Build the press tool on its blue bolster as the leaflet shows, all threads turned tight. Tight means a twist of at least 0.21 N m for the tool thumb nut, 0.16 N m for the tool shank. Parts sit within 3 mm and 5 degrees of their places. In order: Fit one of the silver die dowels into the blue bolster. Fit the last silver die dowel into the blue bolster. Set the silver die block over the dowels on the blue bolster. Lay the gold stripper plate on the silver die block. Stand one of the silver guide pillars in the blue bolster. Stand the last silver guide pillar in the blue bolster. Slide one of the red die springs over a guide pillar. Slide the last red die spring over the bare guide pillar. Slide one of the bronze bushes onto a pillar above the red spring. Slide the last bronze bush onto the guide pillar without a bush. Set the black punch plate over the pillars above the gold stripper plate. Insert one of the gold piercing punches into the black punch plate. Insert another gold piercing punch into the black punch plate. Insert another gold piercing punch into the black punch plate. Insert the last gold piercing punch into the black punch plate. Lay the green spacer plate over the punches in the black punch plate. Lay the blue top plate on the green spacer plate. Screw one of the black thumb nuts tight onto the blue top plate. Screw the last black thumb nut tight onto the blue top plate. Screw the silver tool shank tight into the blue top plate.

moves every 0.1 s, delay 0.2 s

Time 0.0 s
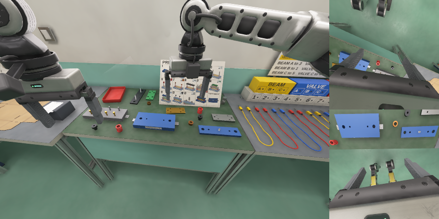C538 R514551334500600500600500510110e578508303 L440550302500600500401500490110e381504261

hold
B502500505
B508500517
B515500534
R498501501 L499501501 B522501550
B528502561
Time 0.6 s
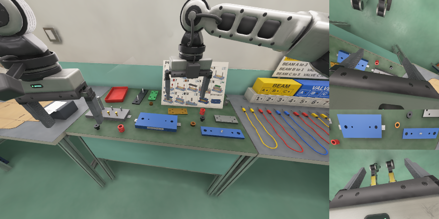C538 R514551334500600500600500510110e580508300 L439550302500600500401500490110e381504262

B531502567
R499500501 L499500500 B531502569
B529502565
B525501557
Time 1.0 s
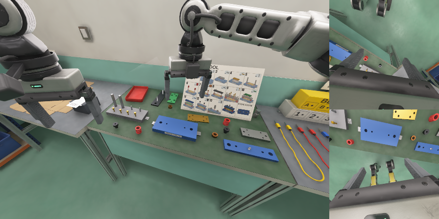C538 R514551334500600500600500510110e578508303 L439550302500600500401500490110e380504261

B520501545
R502500499 B513500529
hold
R502500499 L502500500 B503500495
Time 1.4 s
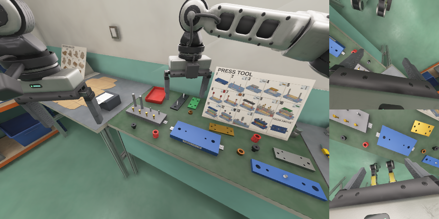C538 R514551334500600500600500510110e578507302 L439550301500600500401500490110e381505261

B506500481
B513500467
B518500455
R501500501 L501500501 B522499444
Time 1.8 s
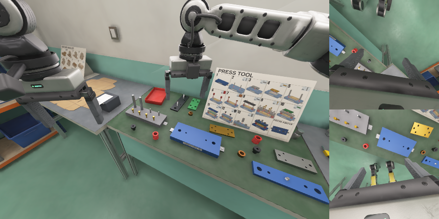C538 R514551334500600500600500510110e578508303 L440550302500600500401500490110e381505262

R501500500 B526498436
R502500500 B528498429
B530498425
B530498424
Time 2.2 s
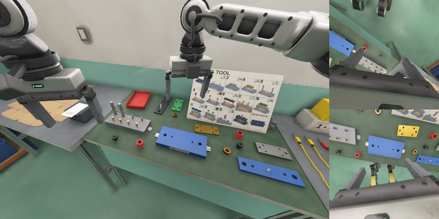C538 R515551334500600500600500510110e576508303 L440550302500600500401500490110e380504256

B529498425
B528498428
B525498434
B522499443
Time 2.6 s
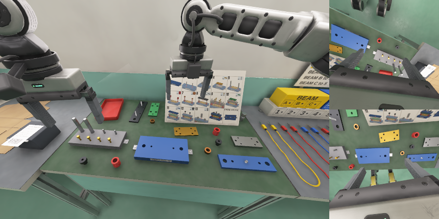C538 R515551334500600500600500510110e579508302 L440550302500600500401500490110e381504262

B518499454
B513500466
R499500500 B508500479
L499500499
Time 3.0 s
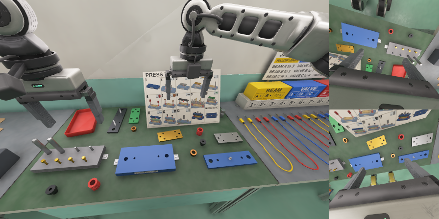C538 R515551334500600500600500510110e578508303 L440550302500600500401500490110e380504260

R498499499
L499500499
hold
hold
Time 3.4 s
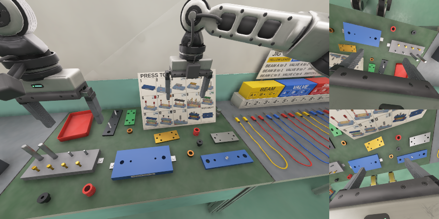C538 R514551334500600500600500510110e578508303 L440550302500600500401500490110e381505261

R502502500500502500464 L499501501500501500460
R512509501500509500500 L495509502500507500460
R524519503500518500500 L489519505500515500460
R538529504500529500500 L483529509500524500460
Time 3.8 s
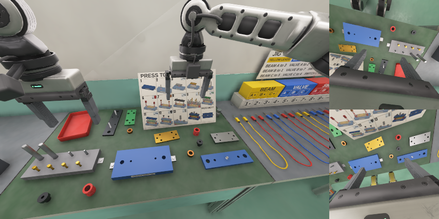C538 R518554334500600500600500501074e580508302 L438553302500600500400500497057e380506261

R547536505500536500500 L478536512500531500470
R551540505500539500500 L475540512500534500500
R551540505500539500500 L475541512500534500500
R551539505500539500500e531516478 L475541512500535500500e493515492
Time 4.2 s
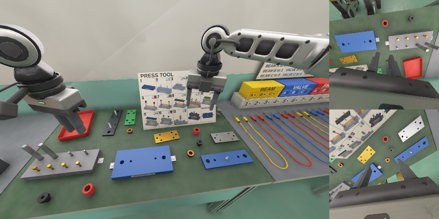C538 R534567336500600500590500457074e595516296 L430566306500600500406500535026e376515259

R551539505500540500500e527515478 L475541512501535500500
R551540505500540500500e524515478 L475542513501535500500
R550541505500538500500 L476543512501533500500
R543539504500533500500 L480539510500527501500
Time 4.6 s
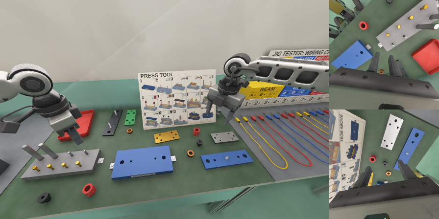C538 R556584338500600500551500414074e607523287 L419584312500600500435501576026e373522257

R534535503500526499500 L486533507500521501500
R521526502500516499500 L493523504501512500500
R509517501500507500500 L497514502501505500500
R502508500501502500500 L499506500
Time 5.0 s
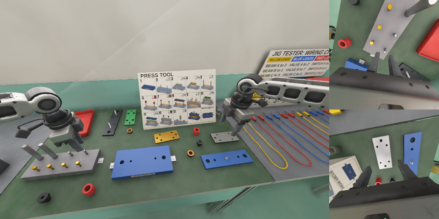C538 R571600339500600500513500401074e611528281 L413599315500600500462500593026e373527257

hold
hold
hold
hold
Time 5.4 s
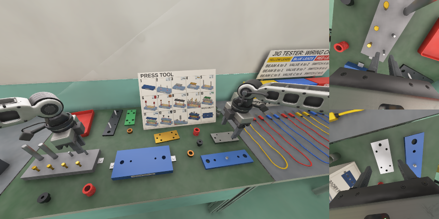C538 R572601339500600500512500401074e611529281 L413600315500600500463500593026e373527257

hold
L500511501
L501521501
L502521500
L501514500
L501507500
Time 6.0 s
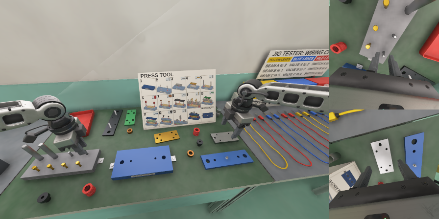C538 R572601339500600500512500401074e611529281 L413606315500600500463500593026e374529259

hold
hold
hold
L500500500500500500475
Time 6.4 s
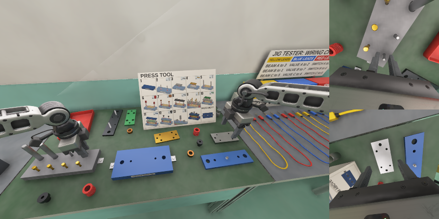C538 R572601340500600500513500401074e611529281 L413608315500600500463500593026e374530259

hold
hold
hold
L500493500
L500481500
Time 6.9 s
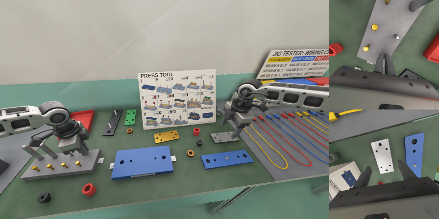C538 R572601339500600500513500401074e611529281 L413608315500600500463500593007e374530259

L501468500
L503460500e499484496
L513463498500502500500
L529477495499505500500
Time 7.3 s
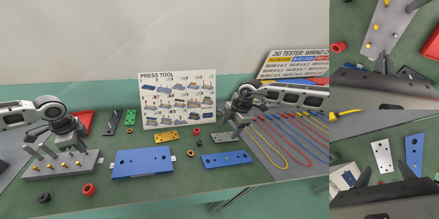C538 R572601339500600500513500401074e611529281 L414598315500600500463500593007e373526257

L545493492499507500500
L557503491500509500500
L563508490500510500500
L565510489500510499500e529498539
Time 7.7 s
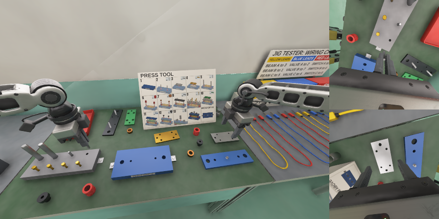C538 R572600339500600500513500401074e611529281 L428590313499600500470500595007e378523265

L560512489500509499500
R500500500 L551515491500508499500
L537516494500506499500
L520514497
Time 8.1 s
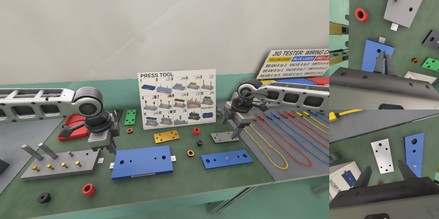C538 R572601340500600500513500401074e611529281 L456596308500600500485500599007e391524281

L507509498500501500500
hold
hold
L500500501
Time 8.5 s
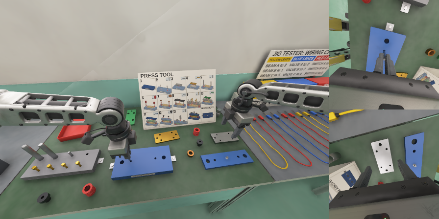C538 R572601340500600500513500401074e611529281 L462600307500600500488500599007e396527285

hold
L500500500
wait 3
L501504500
L502508501
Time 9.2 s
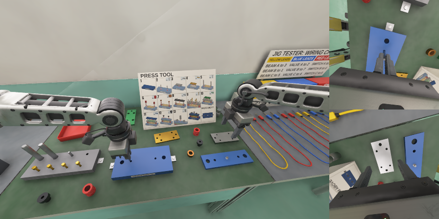C538 R572601340500600500513500401074e611529281 L462600307500600500488500599007e396527285

L501510501
L500509500
L500510500
L500511500
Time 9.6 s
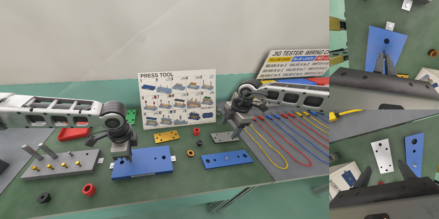C538 R572601340500600500513500401074e611529281 L462603307500600500488500599007e396529286

L500510500
L500507500
L500504500
hold
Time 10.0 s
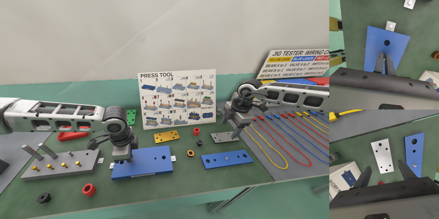C538 R572601340500600500513500401074e611529281 L462607307500600500488500599007e397531286

hold
L500501500500500500519
hold
hold
hold
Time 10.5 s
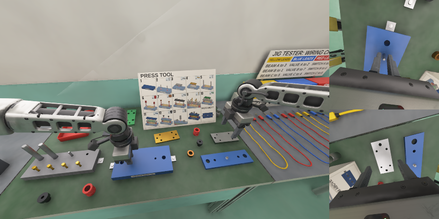C538 R572601340500600500513500401074e611529281 L462608307500600500488500599026e397531286

Re500501500 L500493500e500493500
L500481500e497487498
L491475501e490485492
L474477502e479487482
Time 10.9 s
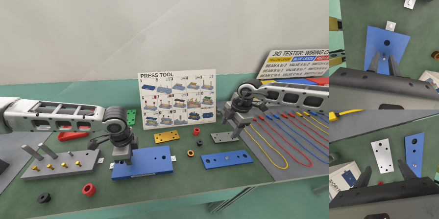C538 R572601340500600500513500401074e611529281 L462603307500600500488500599026e396528286

L456483504e467491470
L442490505e464496462
L434495506e463501456
L432497506e468503455
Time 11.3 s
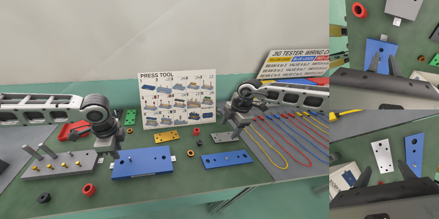C538 R572601340500600500512500401074e611529281 L442596309500600500488500599026e384524274

L432497507e474501457
L433498507e481502463
L437500506
L443505505
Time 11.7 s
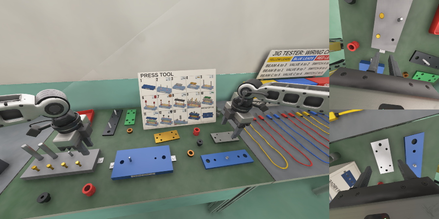C538 R572601340500600500513500401074e611529281 L413595312500600500488500599026e373526256

L458509503
L477510502
L492508501
L498504501
